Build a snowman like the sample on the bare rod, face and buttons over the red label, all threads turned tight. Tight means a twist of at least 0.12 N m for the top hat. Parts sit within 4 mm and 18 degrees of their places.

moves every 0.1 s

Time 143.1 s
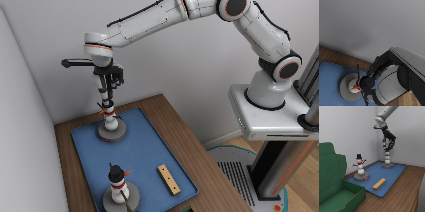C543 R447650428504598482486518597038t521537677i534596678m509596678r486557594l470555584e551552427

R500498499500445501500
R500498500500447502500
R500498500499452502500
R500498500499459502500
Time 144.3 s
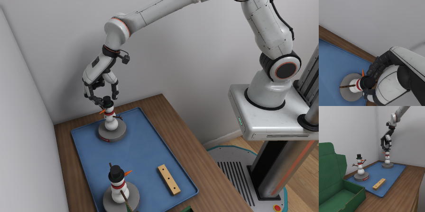C543 R447650427517598507408518465038t521537677i534596678m509596678r486557594l470555584e561541440

R501499500499470500500
R502499500498468500500
R502499500498465499500
R502499500499463499500
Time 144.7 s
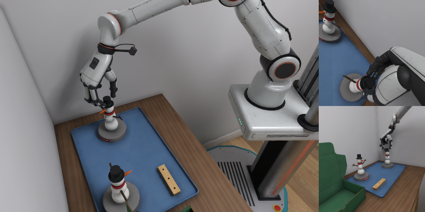C543 R447650427511598514437518425038t521537677i534596678m509596678r486557594l470555584e556546443

R502499500499460500500
R502499500499457499500
R502500500499455499500
R502501500499455499500
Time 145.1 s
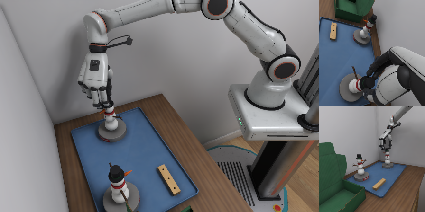C543 R447650427500598517496517402038t521537677i534596678m509596678r486557594l470555584e546557444

R503501501500456498500
R503501501500458498500t500504500i500497500m500497500
R503501500500466498500t500506500i500495500m500495500
R503501500500476498500t500506500i500495500m500495500
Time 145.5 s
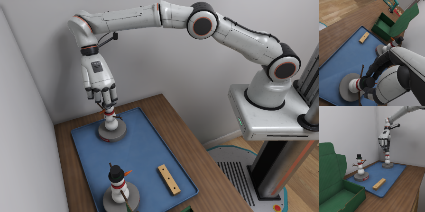C543 R447650427490599514550517415030t522541677i534592678m509593678r486557594l470555584e536573442

R503500500501488498500t500506500i500495500m500495500
Rt500500499i500495500m500495500
R502500500500500499500i500494500m500495500
Rt500506498i500499499m500499499
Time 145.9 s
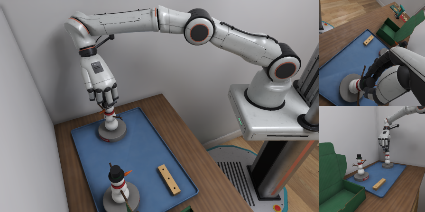C543 R447650427491599513556516419026t521540677i534588679m509588678r486557594l470555584e533578441

Rt501513498i499498499m500499499r500500497l500500498
Rt501517497i499496498m500497498r500500496l501500496
R502499500i499494498m500495498r500500496
R502499499500501500500r500500496l501501496
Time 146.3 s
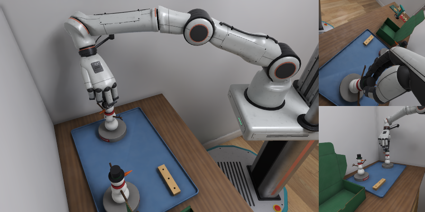C543 R447650427491599514556516419024t521544677i534589678m509589678r486557590l470556580e533579442

R502499499500507500500r500500496l501501496
R502499499500516500500r500500496
R501499499500527500500r500501496l500501497
R500499499500537500500r500501496l500501497
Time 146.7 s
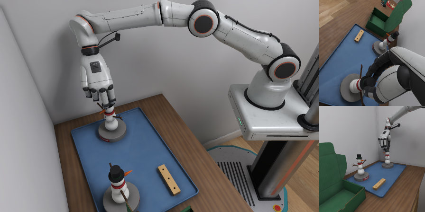C543 R447650427496598517529517406024t521543677i534588678m509589678r486557585l470557576e536572443

R500499500500542501500
R499499500500545501500t502514496r499501496l500501497
R499499500500546502500
R499499501500544502500
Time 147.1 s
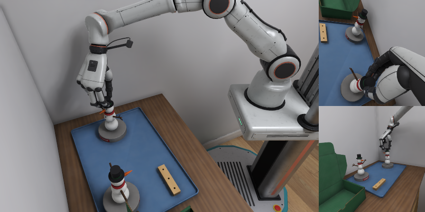C543 R447650427509598517464519409024t521543677i534588678m509589678r486558581l469558573e546556444

R500499501500542502500r500502499l500501499
R500499501500540502500
R500499501500537502500
R500499501500534502500t502514496r499502499
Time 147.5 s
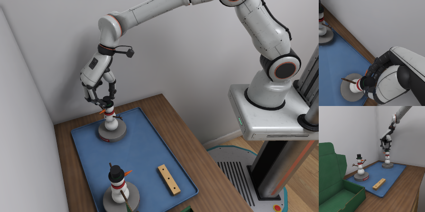C543 R447651427516598509419519444024t521543677i534588678m509589677r486560580l469559572e556546442

R500499501501532502500
R500499502501530501500
R500499502501528501500
R500499502501528501500
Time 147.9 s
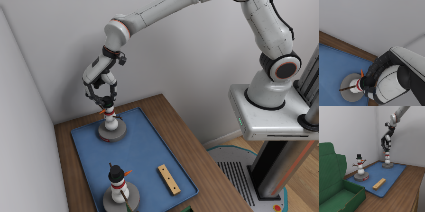C543 R447651428518598501403518485024t522543677i534588678m509589677r485561579l469559572e561541440

R500499502502528501500
R501499502502527500500
R501499502501528500500
R501499502501530500500
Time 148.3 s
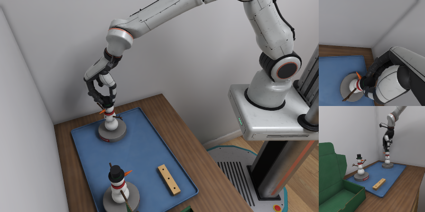C543 R447651428518598494405519527024t522543677i534588678m509589677r485561579l469559572e563540436

R501499502501532500500
R501499502502537500500
R502499503502541500500
R502499503501547500500
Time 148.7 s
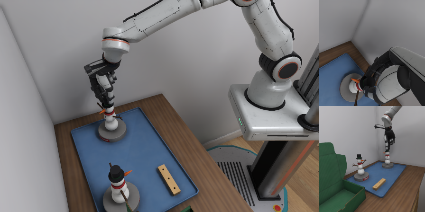C543 R447651428512598486436518574024t522543677i534589678m509589678r485561579l469559572e560542432

R503499503501551500500
R503499503501552499500
R503499502501553499500
R503499502501554499500
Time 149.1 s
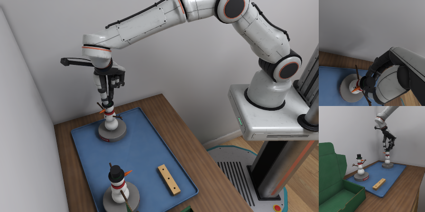C543 R447650428498598483509517598024t522543677i534589678m509589678r485561579l469559572e550553427

R504500501500553499500
R504500500500551499500
R503499501500548499500
R503500501499539499500
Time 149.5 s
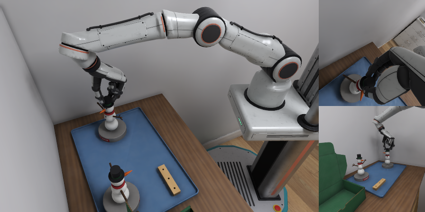C543 R447650428487599489573517567024t521543677i534588678m509589678r485561579l469559572e537572426

R503500501499528499500t502512497i499495499
R503499501499516499500t501505499i500498499m500498499
Rt500499500i500501500m500501500
Rt500499500
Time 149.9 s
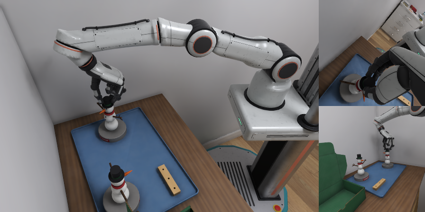C543 R447650428486599491584516551027t521541677i534589678m509589678r485561579l469559572e533582428

Rt500499499i500503500m500503500
Rt500499499i500503500m500503500
Rt500497500i500505500m500505500r500500501l500500501
Rt500496500i500504500m500505500r500500504l500499502
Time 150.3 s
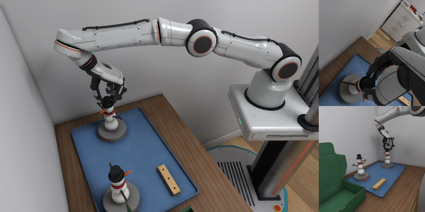C543 R447650428486599491584516551032t521539676i534592678m509593678r485561580l469559572e533582428

Ri500503500r500499506l501497508
Rt500499500i500502500r500497510l501498505
Rl501498507
Rr500499503l501499506
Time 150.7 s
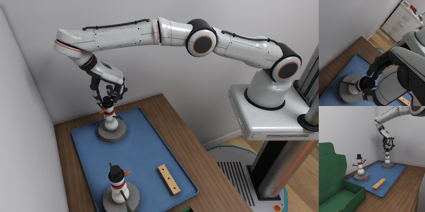C543 R447650428486599491584516551039t521536677i534596678m509596678r486558590l469556580e533582428

Rr500500503
R501499501500493501500
R501498501500483500500
R501497502500470500500r500499502
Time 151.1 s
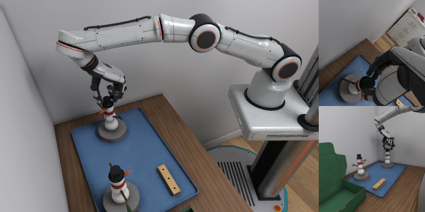C543 R447650428488599488574516566038t521536677i534596678m509596678r486558592l470556584e535578427

R500497502500459500500
R500497502500452500500
R500497501500450501500
R499498501500447501500
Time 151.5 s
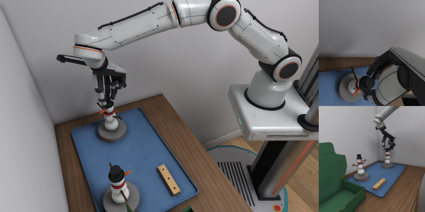C543 R447650428500598482511518598038t521536677i534596678m509596678r486557594l470556584e546559426

R499497501500445501500
R499498500500445501500
R499498500500444501500l500500501
R500498500500449501500
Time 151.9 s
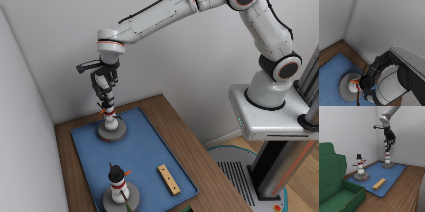C543 R447650428514598488434519573038t521536677i534596678m509596678r486557594l469556585e558545430

R500498500499455502500
R500498500499461502500l501500500
R500498500499466501500
R500498501499469501500
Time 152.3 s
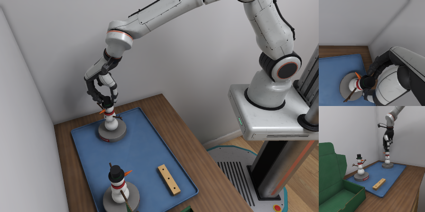C543 R447650427519598497405519525038t521536677i534596678m509596678r486557594l470556585e563540435

R500498501499471501500
R501498500498473501500
R501498500498473501500
R501499501499472500500
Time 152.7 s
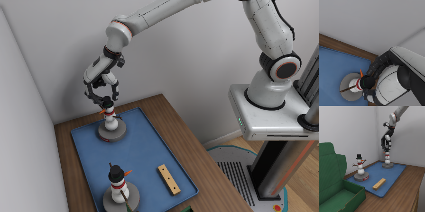C543 R447650428518598504403518483038t521536677i534596678m509596678r486557594l470556585e563540438

R500499501499472500500
R501499500498471500500
R501499500498470500500
R501499500499468500500
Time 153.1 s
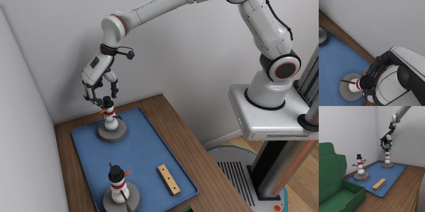C543 R447650428514598511421518442038t521536677i534596678m509596678r486557594l470556585e559543441

R502500499499465499500
R502499499499463499500
R502499500499460499500
R502499500499457499500
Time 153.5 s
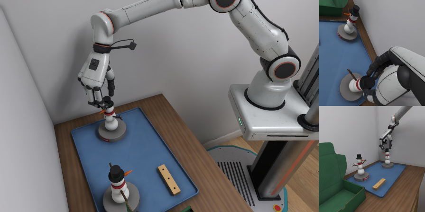C543 R447650427505598517466518408038t521536677i534596678m509596678r486557594l470556585e551551444

R502500500499456498500
R503500501499455498500
R503501501499456498500
R503501501500460498500t500504500i500497500m500497500
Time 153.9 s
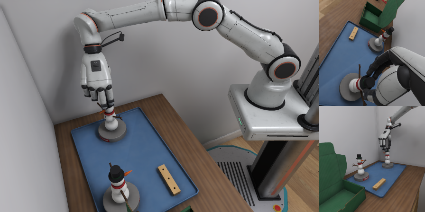C543 R447650428493598516532517407038t521536677i534596678m509596678r486557594l470556585e539566444

R503502500500469498500t500505500i500496500m500496500
R503501500501479498500t500505500m500496500
R503501501501489498500t500505500i500496500m500496500
R502500500t500504500i500496500m500496500
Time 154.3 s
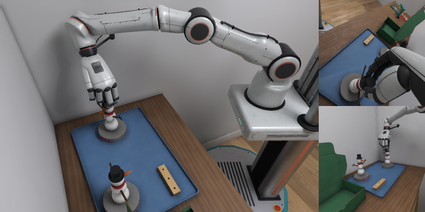C543 R447650428490598514556517419027t521542677i534591678m509591678r486557594l470556585e534577441

Rt500501500i500496500m500496500
Ri499500500m499500500
Rt500506498i499499499m500498499r500500499l500500499
Rt501512497i499497499m500497498r500500496l500500496
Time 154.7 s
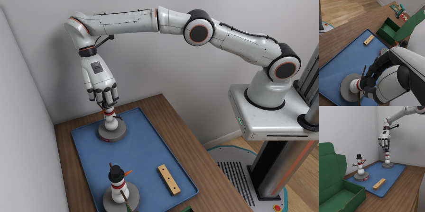C543 R447650427491599514556517419026t521543677i533590678m509590678r486557593l470556584e533579441

R501499500500506500500t502519495i499493498m500493497l501500496
R501499500500515500500t502525492i499489497m499489496r500500496l501501496
R501499500500526500500r500500496l501501496
R500499500500536501500r500500496
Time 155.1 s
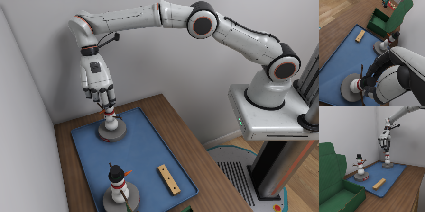C543 R447650428497598517530517406023t521545676i534589677m508589677r486557588l470557579e536573443

R499499500499542501500i498490497r500501496l500501497
R499499501499545502500m500489496r500501496l500501497
R499499501500545502500r500501496l500501497
R499499501500545502500
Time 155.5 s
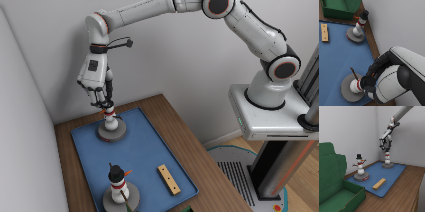C543 R447651427509598516465518408023t521545676i534589677m509589677r486558583l469558575e546556444

R499499502500543502500r500501497l500501497
R499499502501541502500
R499499502501538502500
R500500503501535501500r499502499l500501499
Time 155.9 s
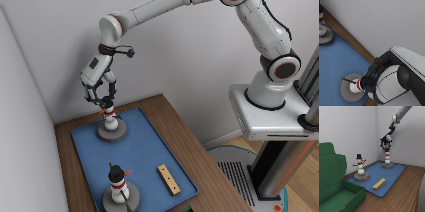C543 R447651428516598509419518445023t522545676i534589677m509589677r486559580l469559572e556546443

R500500503501532501500
R500500502501530501500
R501500502501528501500
R501500502502526500500
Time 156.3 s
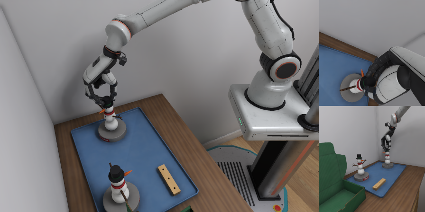C543 R447651428518598501403518486023t522545676i534589677m509589677r486560580l469560572e561541440

R501500503502527500500
R501500503501527500500
R501500503501528499500
R501500503501529499500
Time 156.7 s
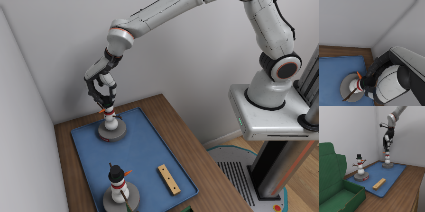C543 R447651428517598494405518527023t521545676i534589677m509589677r486560580l469560572e563540436

R502501503501532499500
R503501503501536499500
R502501503502537499500
R503501503502537499500
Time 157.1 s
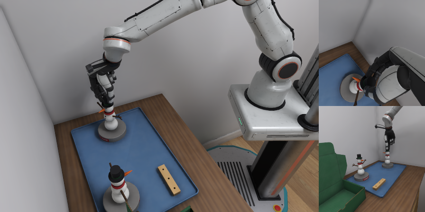C543 R447651428511598486432518571023t520545676i534588677m509589677r486560580l469560572e561542432

R503501503501536499500
R504501502501536498500
R505501500500536498500
R504501499500536498500
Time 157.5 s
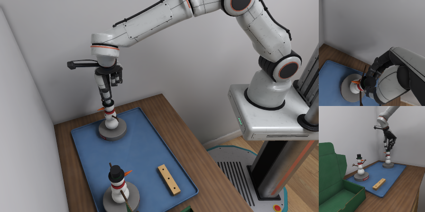C543 R447651429503599483479517596023t518546676i534588677m509591678r486560580l469560572e554548428

R504500499499536498500
R504501499499537498500
R505501498499536498500t507522493m499486495r500501499
R504501498499536499500
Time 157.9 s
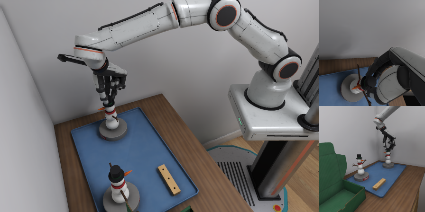C543 R447651429494599484531517594022t516546675i534588677m509591678r486561579l469560572e546559426

R504501498499533499500t510522494
R503501499498526499500
R503501499498516499500
Rt512522493
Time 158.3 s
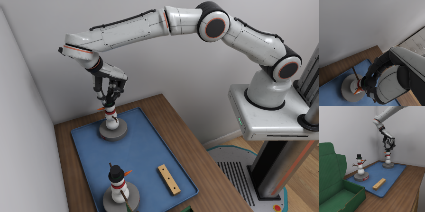C543 R447651429489599487559517579022t516546676i534587677m508591678r486561579l469560572e540568426

R502501498498503499500
hold
R502501498499501499500
Rt513522493i497490497
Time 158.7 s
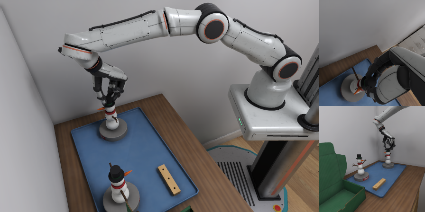C543 R447651429490599487559516579021t516546676i534587677m508591678r486561579l469560572e539569426

hold
Rt509516496i498493498m500490496
R503500499t502505499i500498499m500497499
Rt499500500i500501500m500501500
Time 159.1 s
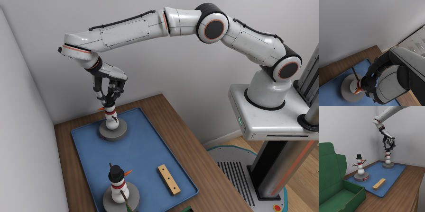C543 R447651429490599487559516579023t517545676i535588677m509591678r486561579l469560572e539569426

Rt499499500i500502500m500501500
Rt500499500i500502500m500502500
Rt500498500i500502500m500502500
Rt501492500i499506500m500506500r500499502l500499502
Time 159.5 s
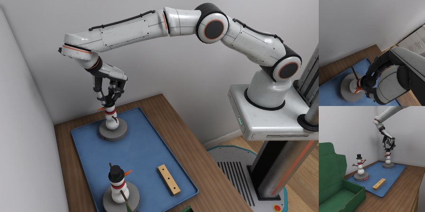C543 R447651428490599487560517578029t516543676i535592677m509594678r486561579l469560572e539569426

Rt503492500i499508500r500498506l500499504
Rt504494500i499507500m500502500r500498505l501497508
Ri499502500r500498509l501498505
Rl502496505
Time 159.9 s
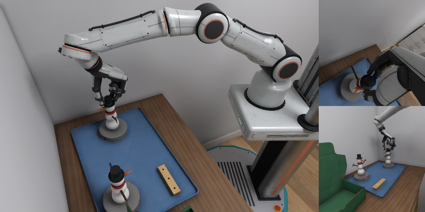C543 R448651428490599486560517578041t520536676i534599677m509597678r486558588l469557579e539569426

Rt501499500r500499506l501498504
hold
Ri500499501r500500503l501500502
Rl501501502
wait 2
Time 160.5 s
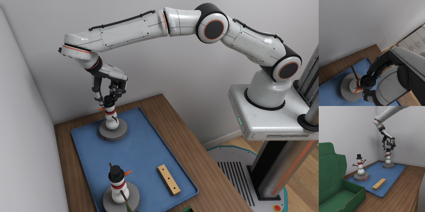C543 R448651428490599486560517578041t521535676i533597678m509597678r486557594l470555584e539569426

R505494502l500500501
R510487503
R515479504
R518475505
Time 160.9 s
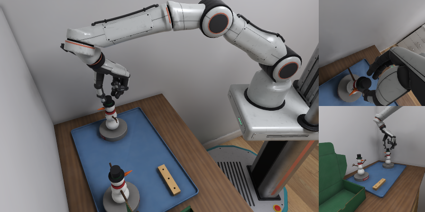C543 R451646429490599486560517578041t521535676i533597678m509597678r486557594l470555585e543563427

R518470505
R516467504
R513462503
R510461503
